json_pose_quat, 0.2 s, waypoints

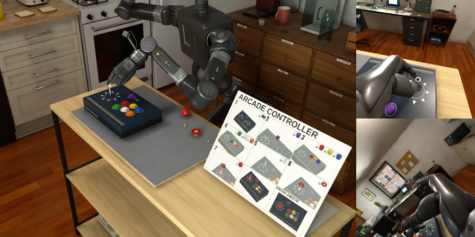R 396 -115 468, 34 94 -3, 93 -33 16, 96, tips 15 -12 123, 21 106 124, 4 106 125, -13 107 122, -28 104 102. L 594 184 141, 41 -49 -77, -77 -64 0, 1, tips 15 -36 124, 16 -61 125, 7 -45 63, -10 -42 56, -22 -42 51. Camera 1039 1645 909, -39 -75 -54, -89 46 0
{"right": {"position": [0.396, -0.115, 0.468], "rotation": [0.355, -0.553, -0.458, -0.599], "gripper": 0.096, "thumb": [0.015, -0.012, 0.123], "index": [0.021, 0.106, 0.124], "middle": [0.004, 0.106, 0.125], "ring": [-0.013, 0.107, 0.122], "little": [-0.028, 0.104, 0.102]}, "left": {"position": [0.594, 0.184, 0.141], "rotation": [0.146, 0.852, -0.396, 0.309], "gripper": 0.001, "thumb": [0.015, -0.036, 0.124], "index": [0.016, -0.061, 0.125], "middle": [0.007, -0.045, 0.063], "ring": [-0.010, -0.042, 0.056], "little": [-0.022, -0.042, 0.051]}}

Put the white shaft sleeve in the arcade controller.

{"right": {"rotation": [0.354, -0.553, -0.459, -0.599]}, "left": {"position": [0.595, 0.184, 0.140], "gripper": 0.000, "thumb": [0.017, -0.047, 0.121], "index": [0.018, -0.050, 0.122], "ring": [-0.010, -0.043, 0.056], "little": [-0.021, -0.041, 0.052]}}
